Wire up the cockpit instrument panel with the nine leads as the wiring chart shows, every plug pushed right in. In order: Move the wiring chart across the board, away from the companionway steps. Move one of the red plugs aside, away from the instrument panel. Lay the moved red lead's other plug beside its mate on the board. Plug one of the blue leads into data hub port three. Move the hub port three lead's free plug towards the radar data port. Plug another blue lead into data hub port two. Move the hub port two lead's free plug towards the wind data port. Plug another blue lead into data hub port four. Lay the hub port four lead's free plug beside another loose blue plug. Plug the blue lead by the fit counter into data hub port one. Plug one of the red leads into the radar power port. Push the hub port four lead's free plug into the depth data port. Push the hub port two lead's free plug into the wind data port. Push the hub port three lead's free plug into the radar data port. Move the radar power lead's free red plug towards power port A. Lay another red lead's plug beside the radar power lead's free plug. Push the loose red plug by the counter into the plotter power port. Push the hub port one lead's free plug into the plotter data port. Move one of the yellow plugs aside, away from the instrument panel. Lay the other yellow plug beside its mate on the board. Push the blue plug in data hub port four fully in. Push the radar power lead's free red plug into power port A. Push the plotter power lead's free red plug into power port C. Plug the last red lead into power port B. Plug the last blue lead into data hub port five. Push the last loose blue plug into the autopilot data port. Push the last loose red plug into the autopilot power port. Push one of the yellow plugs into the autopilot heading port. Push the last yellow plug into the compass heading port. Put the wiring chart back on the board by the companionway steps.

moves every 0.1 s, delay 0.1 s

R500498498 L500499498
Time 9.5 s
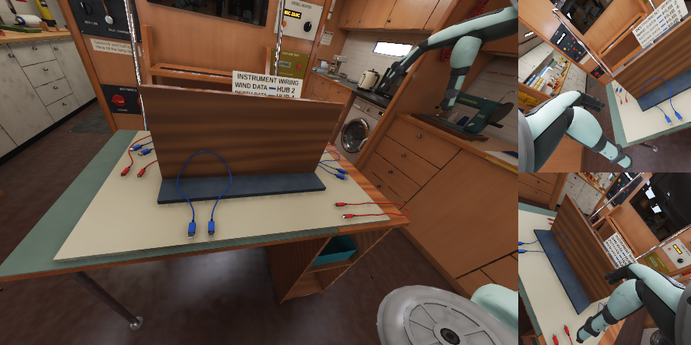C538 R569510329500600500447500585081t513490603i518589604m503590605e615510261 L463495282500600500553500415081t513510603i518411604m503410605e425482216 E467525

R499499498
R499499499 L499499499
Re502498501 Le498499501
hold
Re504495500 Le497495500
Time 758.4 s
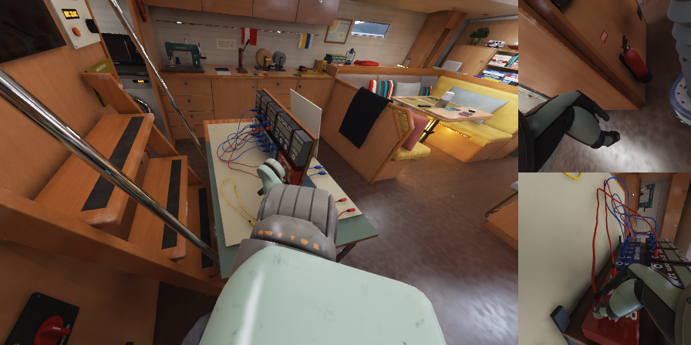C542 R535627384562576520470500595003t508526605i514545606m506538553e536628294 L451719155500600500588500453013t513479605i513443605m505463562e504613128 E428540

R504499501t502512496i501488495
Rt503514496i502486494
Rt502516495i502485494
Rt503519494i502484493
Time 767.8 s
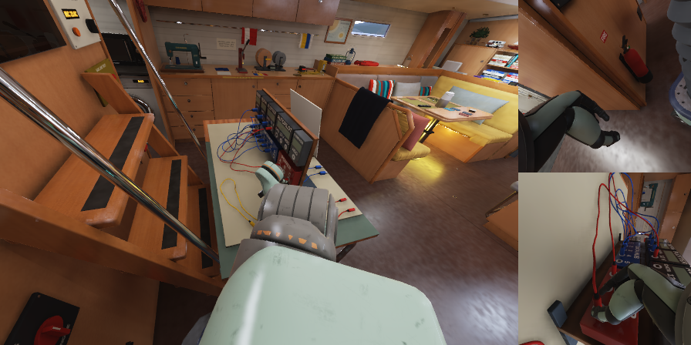C542 R537627385568570521470500595015t510519604i513556605m506537557e539627294 L451719155500600500588500453013t513479605i513443605m505463562e504613128 E428540

R501500498499499503500m500499504
R502500497498498506500t501503500m500500504
R502499498m500500502
Rm499501501
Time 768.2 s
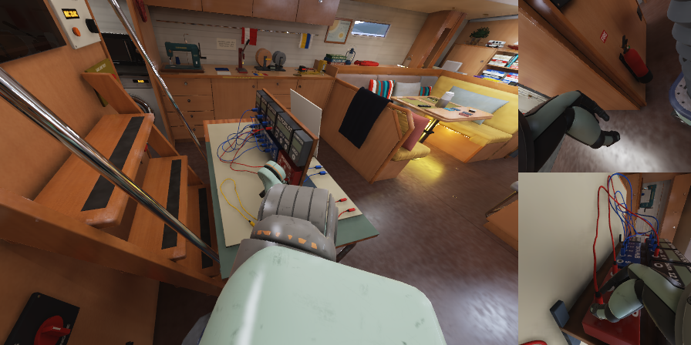C542 R537627384564574521469500595011t513523604i513555605m506536561e539627293 L452719155500600500588500453013t513479605i513443605m505463562e504613128 E428540

hold
Rt500501500i500499500
Rt500504500i500497500m500500501
hold
Rt500504500i500496500
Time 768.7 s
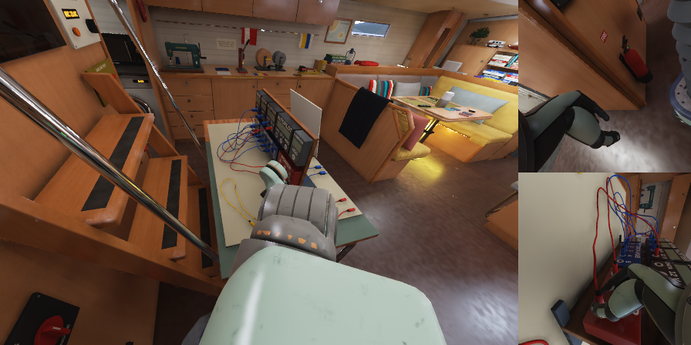C542 R538627384564574521469500595009t513524604i513555605m505537562e539627293 L451719155500600500588500453013t513478605i513443605m505463562e504613128 E428540

Rt500504500i500496500
Rt500504500i500496500
Rt500499500i501496500
Rt500502499i500498499
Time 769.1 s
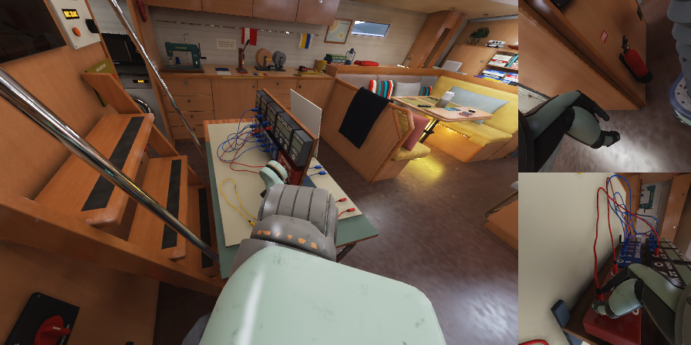C542 R537627384564574521469500595003t513528605i513551605m505536563e539627293 L451719155500600500588500453013t513479605i513443605m505463562e504613128 E428540

Rt500507498i501494498m500500498
Rt501512496i501491496m500500497
hold
R499499500m500500497
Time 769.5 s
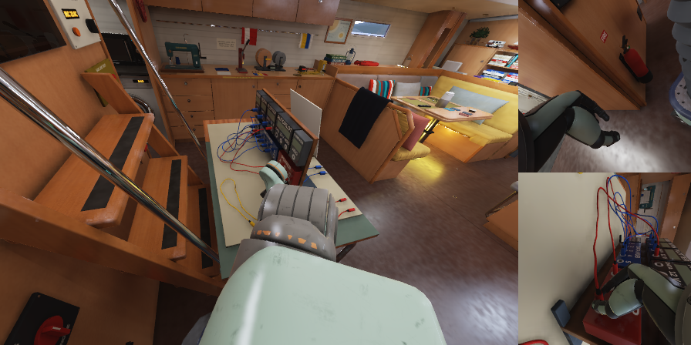C542 R538627384564574521469500595002t513528604i513549605m505537561e539627293 L451719155500600500588500453013t513479605i513443605m505463562e504613128 E428540

Rm500500497
R499498500
Rm500500497
hold
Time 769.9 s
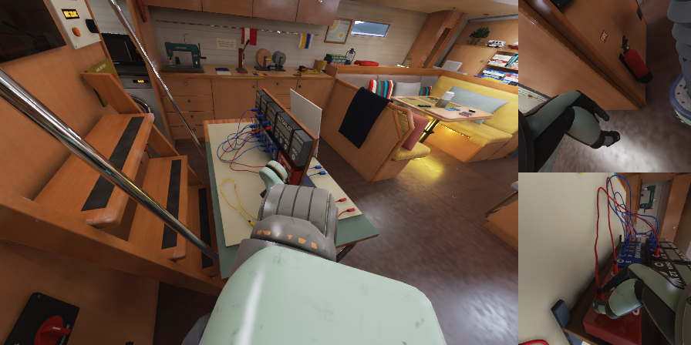C542 R537627384564574521469500595001t513529604i513550605m505537558e539627293 L451719155500600500588500453013t513479605i513443605m505463562e504613128 E428540

hold
Ri502490497m500500498
hold
hold
Rm500501498
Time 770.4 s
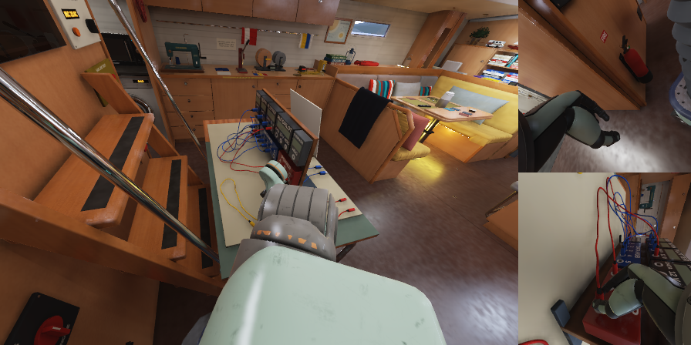C542 R537627384564574521469500595001t513529604i514550605m505537555e539627293 L451719155500600500588500453013t513479605i513443605m505463562e504613128 E428540

hold
R498498500
hold
hold
R499499500t501513496i501487495
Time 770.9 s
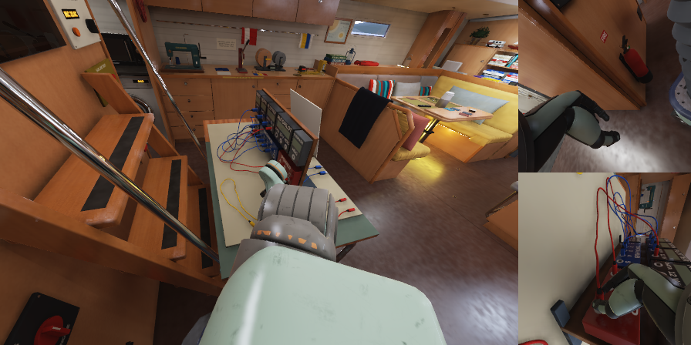C542 R537627384564574521469500595002t513529604i514550605m505538553e539627293 L451719155500600500588500453013t513479605i513443605m505463562e504613128 E428540

Rt503524489i504476488m500500501
Rt505534481i507467479
R500499500t505534480
R501499500t505534480i507467478
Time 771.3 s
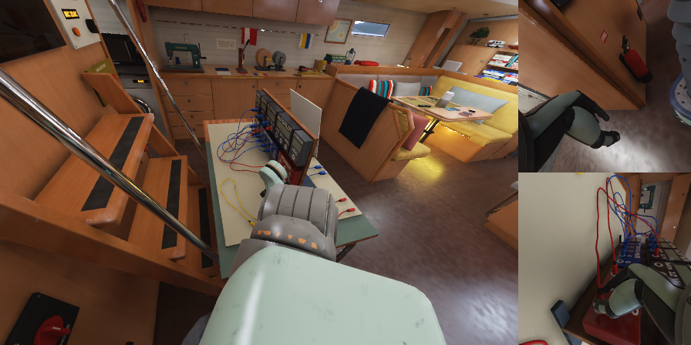C542 R537627384564574521469500595001t513530604i513549605m505538553e539627293 L451719155500600500588500453013t513479605i513443605m505463562e504613128 E428540

R502499500m500500499
R503499501i507467478
R504499501
hold
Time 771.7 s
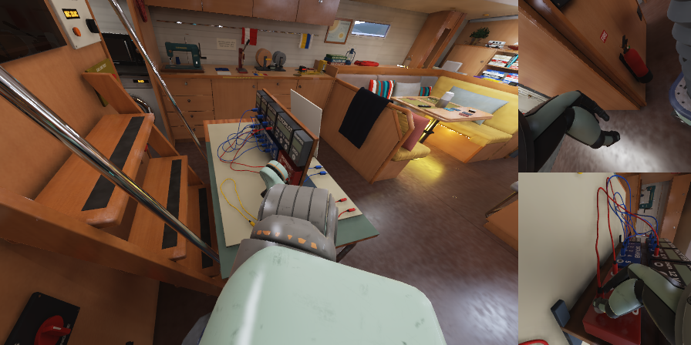C542 R538627384564574521468500595000t514531603i514549605m505538553e540627293 L452719156500600500588500453013t513479605i513443605m505463562e504613128 E428540

hold
hold
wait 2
R505500501
R507500501
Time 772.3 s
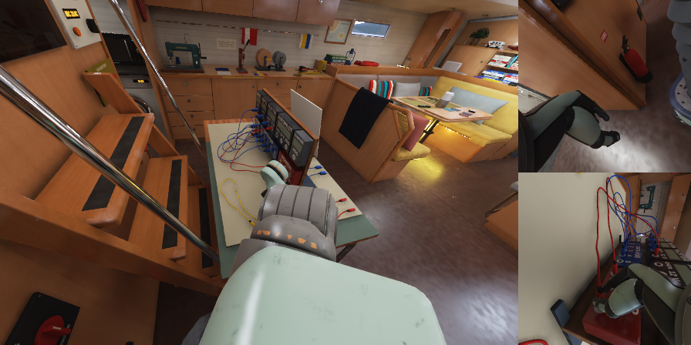C542 R538627384563574521468500595000t514531603i514549605m505538553e540627293 L452719156500600500588500453013t513479605i513443605m505463562e505613128 E428540

R508500501
R509500501
R509500501
hold
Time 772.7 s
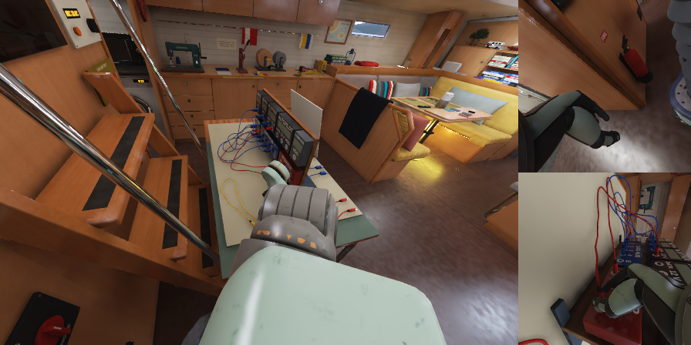C542 R539627384563574522468500595000t515531603i514549605m505538553e542626293 L452720156500600500588500453013t513479605i513443605m505463562e505613128 E428540

R506499500
R504499500
R503499500
hold
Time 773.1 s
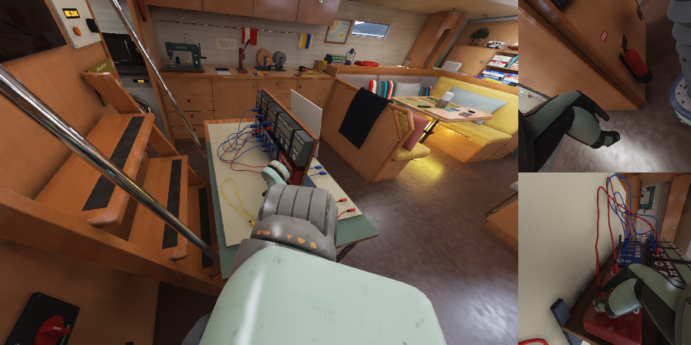C542 R539627384563574521468500595000t515531603i514549605m505538553e541627293 L452719155500600500588500453013t513479605i513443605m505463562e505613128 E428540

hold
R506499500
R508500500t503532481
R509500501
R510499501
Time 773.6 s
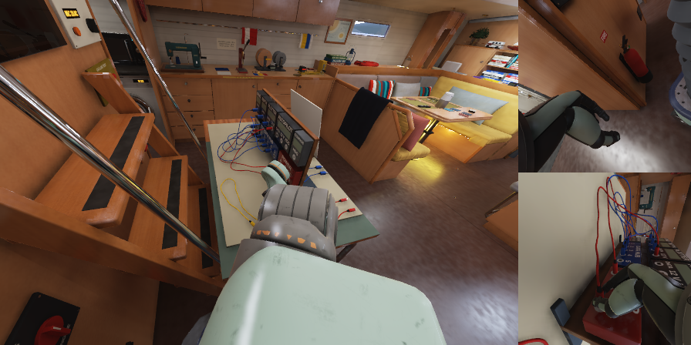C542 R539627384563574522468500595000t515531603i514549605m505538553e542627293 L452719155500600500588500453013t513479605i513443605m505463562e505613128 E428540

hold
hold
hold
R506500500
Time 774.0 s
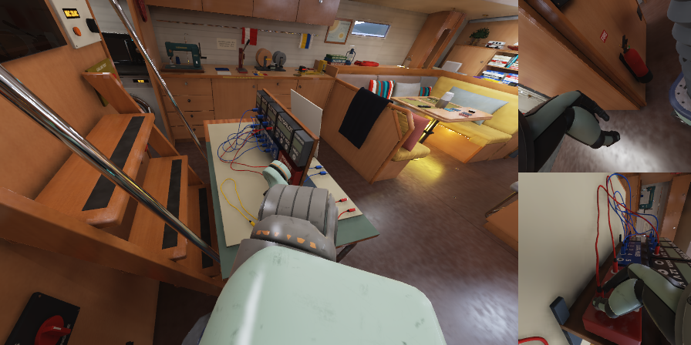C542 R540627384563574522468500595000t515531603i514549605m505538553e542626293 L452719155500600500588500453013t513479605i513443605m505463562e505613128 E428540

R504500499
R501500499
hold
Ri507466477
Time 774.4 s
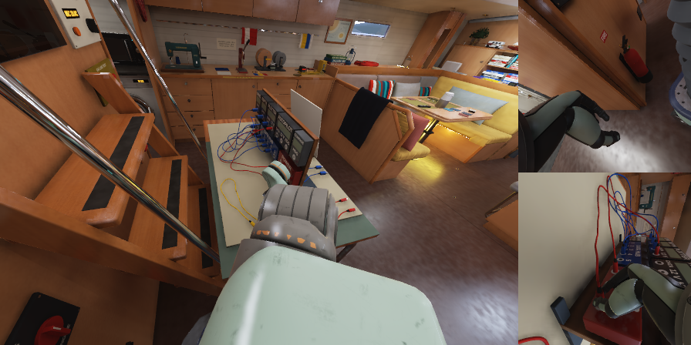C542 R539627384564574521468500595000t514531603i514549605m505538553e541626292 L452719155500600500588500453013t513479605i513443605m505463562e505613128 E428540

hold
hold
R500499500t501518493i503481491
R499498500t501500500i500500501
R496494499t500499500i500501500
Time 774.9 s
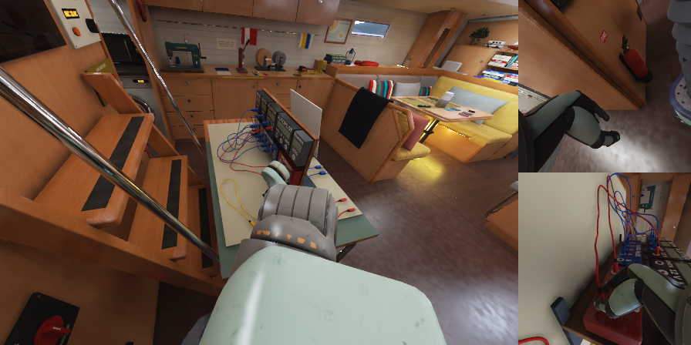C542 R539627384564574521468500595000t513531603i514549605m505538553e541627293 L452719155500600500588500453013t513478605i513443605m505463562e504613128 E428540

R492489498t501499500i500501500
R484484499t500499499i500501499
R476481501t500501499i500499499
R468480504t499494500i499506500m500500502
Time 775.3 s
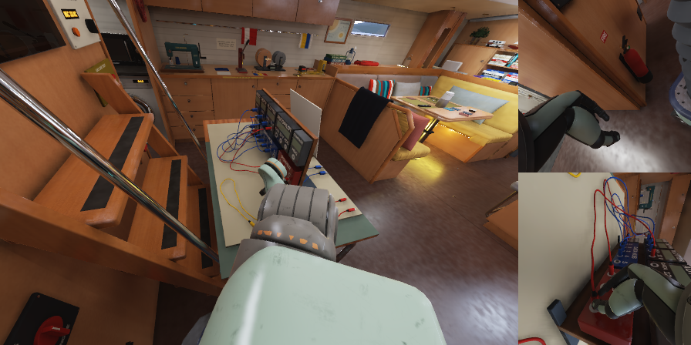C542 R535623384563574521468500595003t514529604i514551605m505538553e536627295 L451719155500600500588500453013t513479605i513443605m505463562e504613128 E428540

R462480505t499493501m500499506
R459475502m500499504
R460471498m500499506e457496522
R468474496500501500500m500500504e464495517
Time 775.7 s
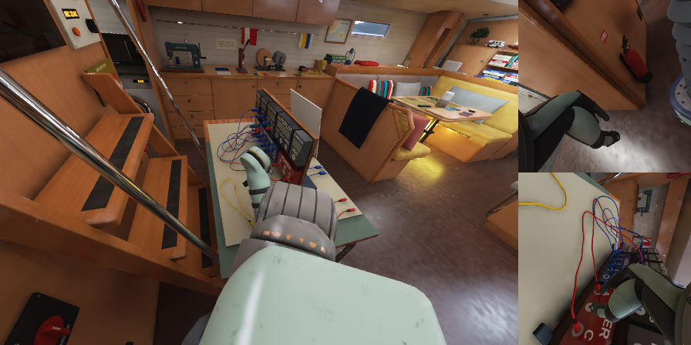C542 R522616385564574521468500595010t513524604i513556605m505537556e520628304 L452719155500600500588500453013t513479605i513443605m505463562e504613128 E428540

R477480496m500500504e473495511
R488489498
Rm500500502
R501499500
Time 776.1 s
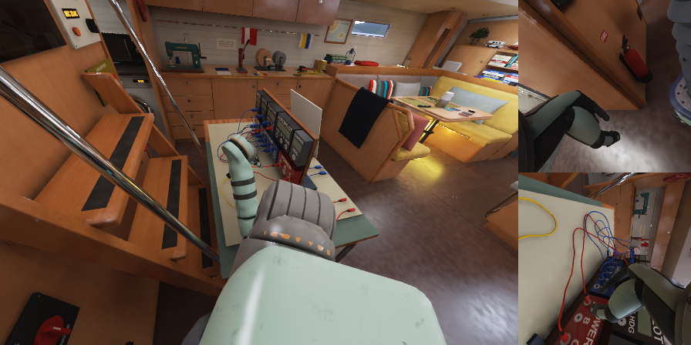C542 R509606384564574521469500595012t512522604i513557605m505537561e509626310 L452719155500600500589500453013t513479605i513443605m505463562e505613128 E428540

hold
hold
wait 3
R501499500
hold
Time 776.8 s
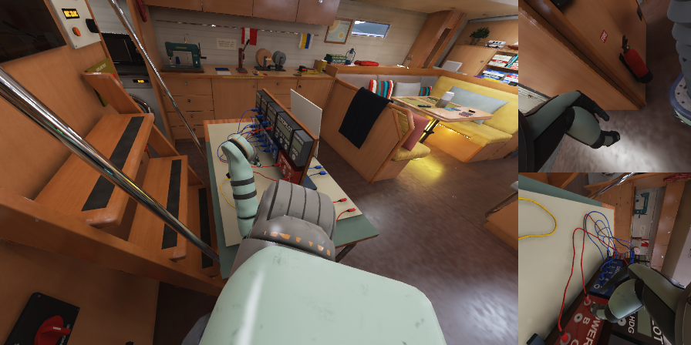C542 R509606384564574521469500595012t512522604i513557605m505536562e509626310 L452719155500600500588500453013t513479605i513443605m505463562e504613128 E428540

hold
hold
R498499500
R495499501500499500500 B499501497
R491499502 B497502494
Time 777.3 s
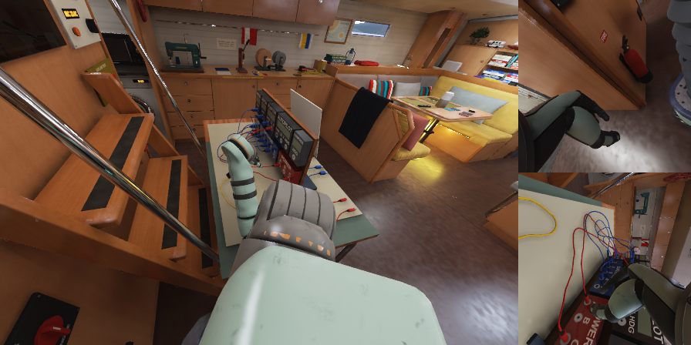C542 R509606384564574521469500595012t512522604i513557605m505536562e509626310 L452719155500600500588500453013t513479605i513443605m505463562e504613128 E428540

R488498503500498500500 B496503491
R484498504500497500500 B495503488
R480499504500497500500 B494504486
R477499505500497501500 B493505484
